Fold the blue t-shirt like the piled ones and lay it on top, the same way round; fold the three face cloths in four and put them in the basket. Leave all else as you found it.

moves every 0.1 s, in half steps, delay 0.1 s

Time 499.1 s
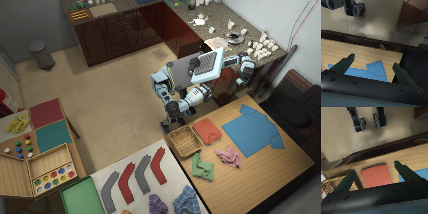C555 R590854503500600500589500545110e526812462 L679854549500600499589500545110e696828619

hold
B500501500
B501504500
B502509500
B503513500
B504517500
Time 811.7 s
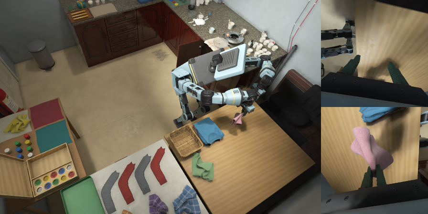C555 R670846471508599485453517587011e590804484 L705864531469594485545500411079e745829611

R533534462484502491500
R530536466484502491500
R526536471485500493500
R520538480486500492500
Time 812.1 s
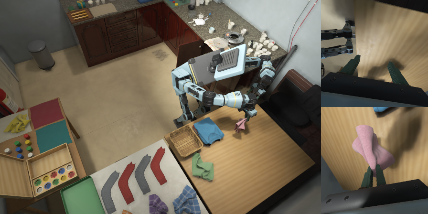C555 R677854463513596475455528585010e594808485 L705864531469594484545500411079e745829611

R514538493486500492500
R505540502489500493500
R497542516492500496500e490506491
R493544526495500498500e491502493
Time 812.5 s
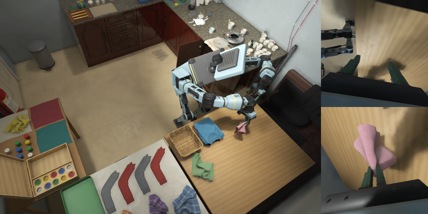C555 R681862461518592466456538581010e594811483 L705864531469594484545500411079e745829611

R489542534495500498500
R487540535495500498500
R485536535
R481534537
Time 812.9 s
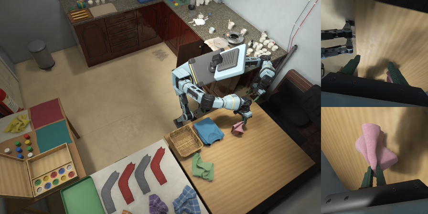C555 R678871468520591463457542580010e591812481 L705864531469594485545500411079e745829611

R480530537
R480528539
R481526541e497498499
R481524541503500501500e498494501
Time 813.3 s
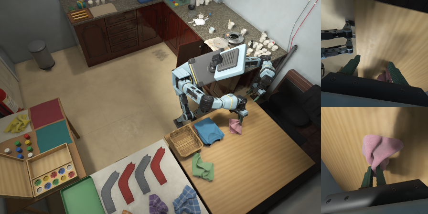C555 R674878476520591463457542580010e590814480 L705864531469594484545500411079e745829611

R481522541503500503500
R479524542505500502500
R481520541505500502500
R481516537505500502500
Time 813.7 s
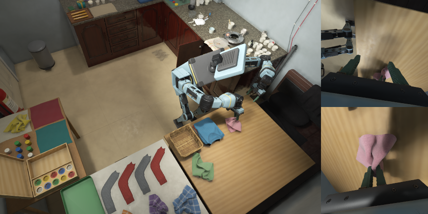C555 R670884485519592465456540581010e589813480 L705864531469594484545500411079e745829612

R484514533503500503500
R486512531503500503500
R487510528503500503500
R487508524
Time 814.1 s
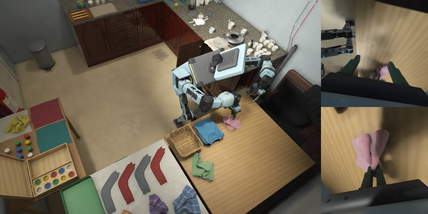C555 R666887493517593468456537582010e590814479 L705864531469594485545500411079e745829612

R493506515503500501500
R498502505
hold
hold
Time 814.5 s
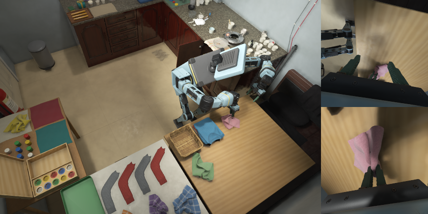C555 R664888496517594469455535582010e590815479 L705864531469594484545500411079e745829612

hold
R496502508
R493504515
R493504515503500501500
R495504510
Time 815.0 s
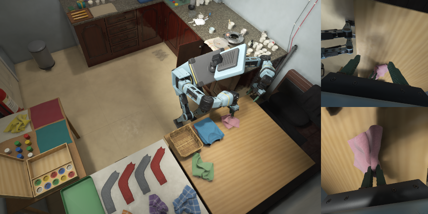C555 R664888498517594469455535582010e590815479 L705864531469594484545500411079e745829612

R498502505
hold
hold
hold
R499504504
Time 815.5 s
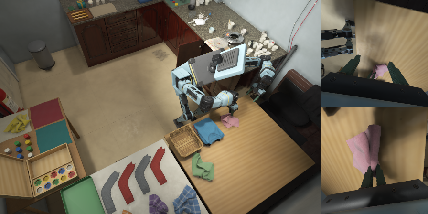C555 R663889499516594470455534583010e590815479 L705864531469594484545500411079e745829612

R499508509
R498512511e508498505
R496512512
R495512510500500500500
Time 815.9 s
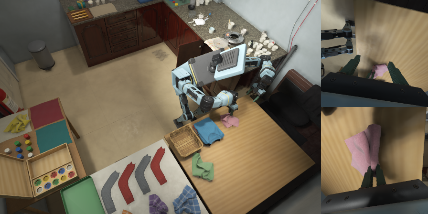C555 R663890501516594470455534583010e591815480 L705864531469594484545500411079e745829612

R497510510
R499506504
hold
hold
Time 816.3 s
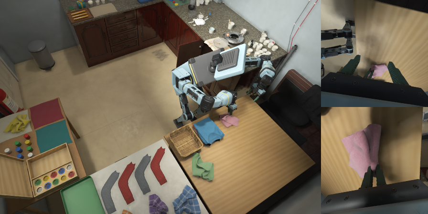C555 R662892502516594470455534583010e592816480 L705864531469594485545500411079e745829612

hold
hold
R495504508500500500520
R491506516500500500540
R490508521
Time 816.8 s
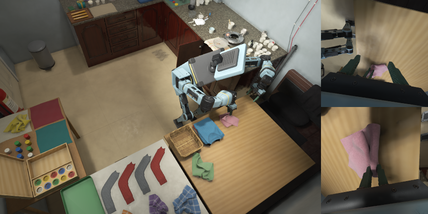C555 R661893503516594470455534583023e592816480 L705864531469594485545500411079e745829612

R492508518
R493506511
hold
R500500500
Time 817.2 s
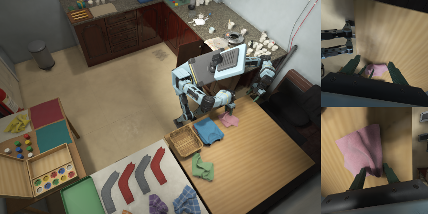C555 R660894507516594470455534583050e592816481 L705864531469594484545500411079e745829612

hold
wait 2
R499492503500500500497
R496484508503500501495
R496472508506500504500
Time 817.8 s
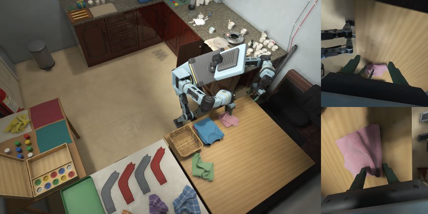C555 R660894507516594470455534583047e592816481 L705864531469594485545500411079e745829612

R496464508508500504497
R498462505510502505500
R499462503510504505500
R499462492512510504500e489484500
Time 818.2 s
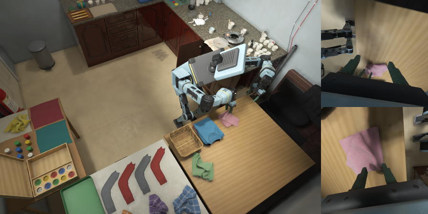C555 R659887508513596475455528585042e590814480 L705864531469594484545500411079e745829612

R500464483515518505495
R500464472517522505500
R502466459515522505500
R501468444515524505500
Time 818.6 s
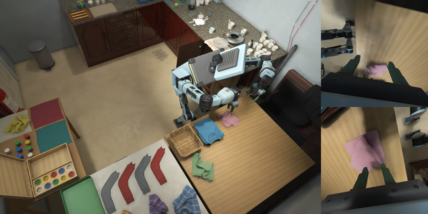C555 R659878505508598484465518592037e587812479 L705864531469594484545500411079e745829611

R502470435517524505495
R504472428514522503500
R504476428512520504500e492500496
R504482441510514503500
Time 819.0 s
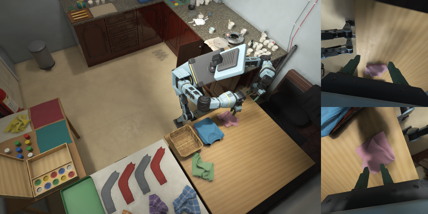C555 R660872491502600494481506598032e584813477 L705864531469594484545500411079e745829611

R503486456507510502500
R502494476
R502498493500502500497
R500500500500500500497
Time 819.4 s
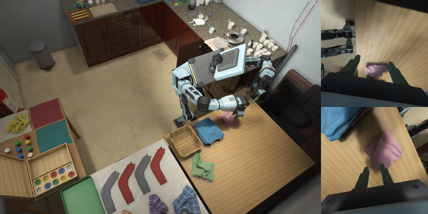C555 R660869481500600500489500599032e584813477 L705864531469594485545500411079e745829611

hold
hold
hold
R508508497500498500500
R515518495503494501500
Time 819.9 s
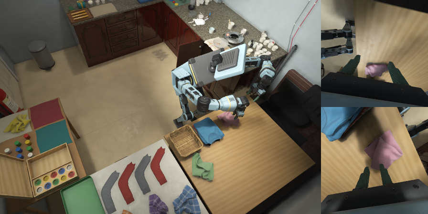C555 R661869481500600500489500599029e584814477 L705864531469594484545500411079e745829611

R525532493504490501500
R533538490504486501500
R534542488507484502500
R532544488507484502500
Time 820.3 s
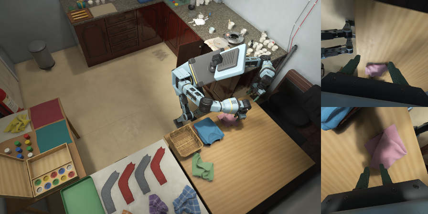C555 R666876479499600503480496598029e589818478 L705864531469594485545500411079e745829611

R528544490507484502500
R523542492507482502500
R518540496506482500500
R512538498506484500500e521522511
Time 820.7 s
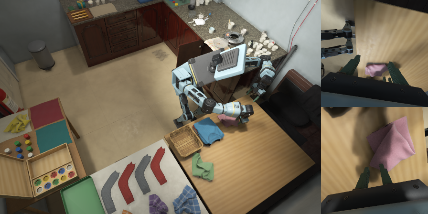C555 R672885477496600509468490594029e597827482 L705864531469594485545500411079e745829611

R506536498e515514507
R502534499e507514502
R500534500500500500500
R500528500
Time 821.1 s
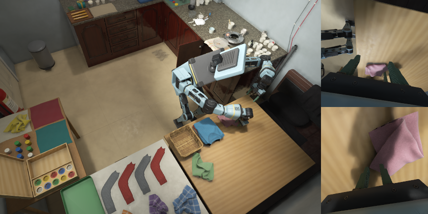C555 R673893477495599511463488592029e600831483 L705864531469594485545500411079e745829611

R502520499
R502514499
R500508500
hold
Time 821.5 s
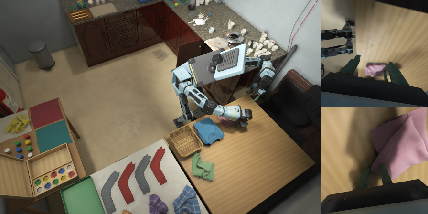C555 R673897477495599511463488592029e600834484 L705864531469594484545500411079e745829611

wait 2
R500502500
R501504497
R501506497
R500506500
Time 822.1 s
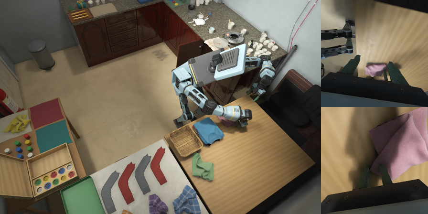C555 R673898477495599511463488592029e600834483 L705864531469594484545500411079e745829612

R499506503
R498506501
R500506500
R500506500500500500494
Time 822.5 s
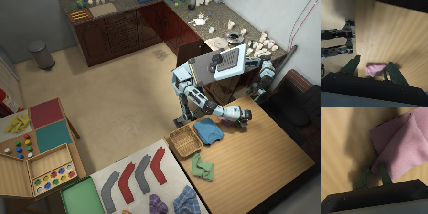C555 R673899477495599511463488592029e600835483 L705864531469594484545500411079e745829612

R499506503
R499506504500500500492
R498504505
R498504505500500500497
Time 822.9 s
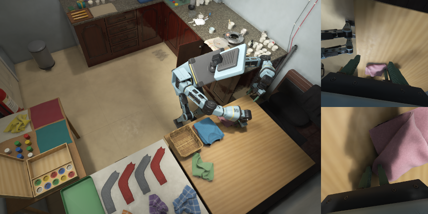C555 R673899477496599511463488592019e600835483 L705864531469594484545500411079e745829611

R498504505
R498504505500500500496
R498504505
R498504505501498502497
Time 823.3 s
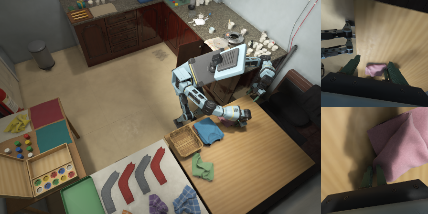C555 R673899478496599511463489592012e599835483 L705864531469594484545500411079e745829612

R498504505
R498504505500500500497
R498504505
R498504505
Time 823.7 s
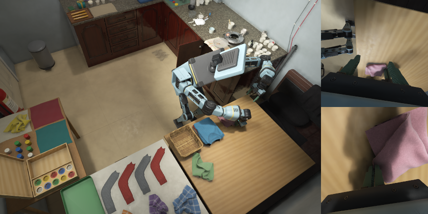C555 R672899479496599511463488592005e599835482 L705864531469594484545500411079e745829612

R499506504
hold
R501504502
hold
R501506502
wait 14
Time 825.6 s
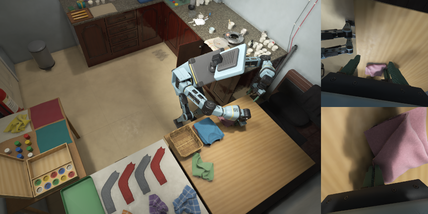C555 R672899480496599511463489592005e599835482 L705864531469594484545500411079e745829611

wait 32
R498494501503502501500
R496488501
R494478500505504502500
R492470501507506502500
R489470500507510502500
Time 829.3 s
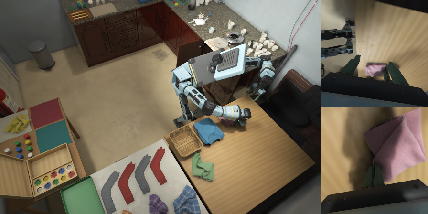C555 R671897480495599513464486592005e598834482 L705864531469594485545500411079e745829612

R484476497505512502500
R482482496503516501500
R479486495500518500500
R479490495500520500500
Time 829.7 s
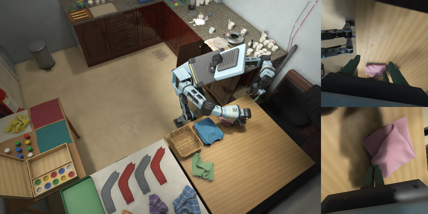C555 R668891479495598517473482595005e595832479 L705864531469594484545500411079e745829612

R478492493500520500500
R478496493501520502500
R477498496501520502500e472490487
R478500497500518500500e472488487
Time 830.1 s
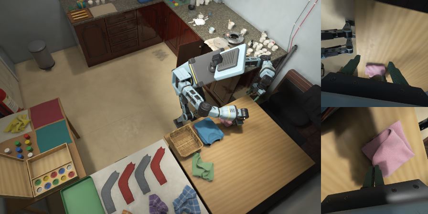C555 R663890478498598517488483598005e588830476 L705864531469594484545500411079e745829612

R478500497500518500500
R478500497500520500500
R478502499500520500500
R477502502501520502500
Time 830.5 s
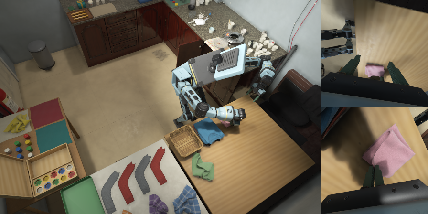C555 R659890478500598517502483598005e582829473 L705864531469594484545500411079e745829612

R477502502501520502500
R480504499500520500500
R483506500500518500500
R484508502500516500500
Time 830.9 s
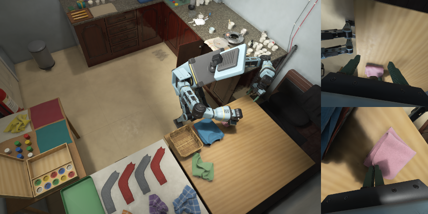C555 R654890478503598517517483597005e576828471 L705864531469594484545500411079e745829612

R487508500500514500500
R490506502500510500500
R494504502500506500500
R496502501
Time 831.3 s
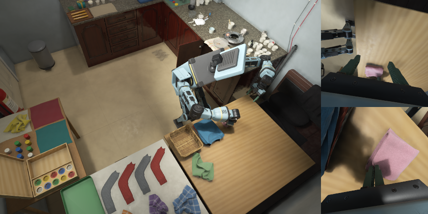C555 R651892478505598517527483595005e572829469 L705864531469594484545500411079e745829612

hold
hold
hold
R499500492500502500516
R496502484500502500532
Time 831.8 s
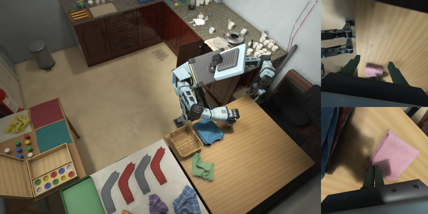C555 R651892478505598517528483595005e572829469 L705864531469594484545500411079e745829611

R494504483
R495504485
R497502491
hold
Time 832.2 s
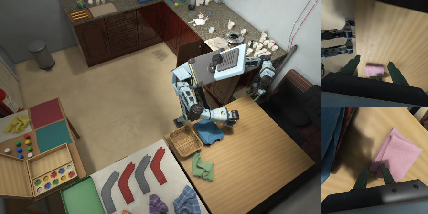C555 R650893475505598517528483594037e571830469 L705864531469594484545500411079e745829611

hold
hold
R500496500500498500500
R500490500498496501503
R502484499498494501500e505486502
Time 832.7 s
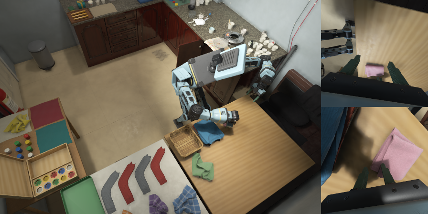C555 R649892474505598517528483595037e570830469 L705864531469594485545500411079e745829611

R500482500496490501500e503482503
R500482500496488501500e503484503
R500484500496486501500
R501488502496480499500
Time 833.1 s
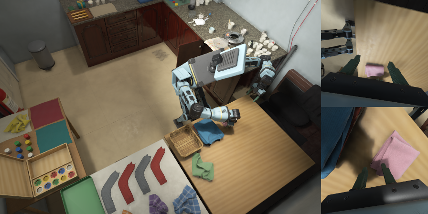C555 R649888474503599514521485597040e571826469 L705864531469594485545500411079e745829611

R502490506493472498503
R505492509493470498500
R507492512493470498500
R509492518492468501500
